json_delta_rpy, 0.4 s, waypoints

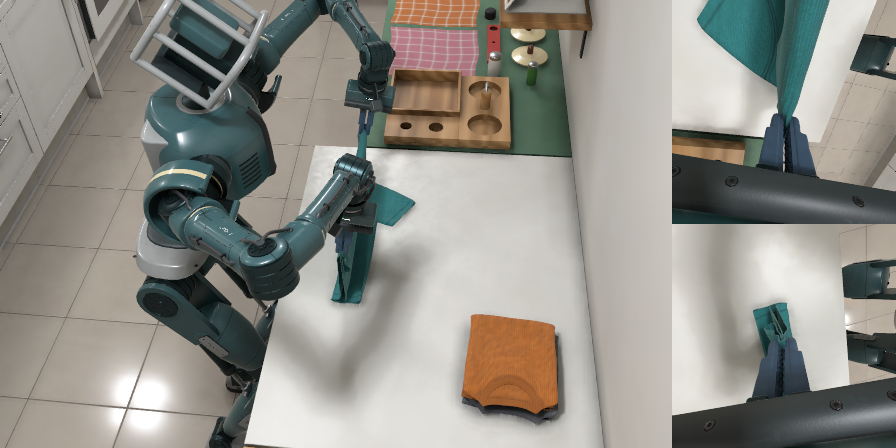R 333 -155 967, -14 0 -99, -99 -1 14, 4. L 331 237 969, -15 0 -99, -99 -1 15, 4. Base. Camera 545 -1289 2177, -14 70 -70, 99 15 -5

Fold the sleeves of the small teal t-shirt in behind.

{"right": {"position": {"x": -10.2, "y": 0.3, "z": 4.3}, "rotation": {"roll": -0.1, "pitch": 1.6, "yaw": 0.0}, "grip": 0.06}, "left": {"position": {"x": -10.9, "y": 0.1, "z": 4.1}, "rotation": {"roll": 0.0, "pitch": 1.7, "yaw": 0.0}, "grip": 0.06}, "base": {"forward": -0.1, "left": 0.0, "turn_left": 0.0}}
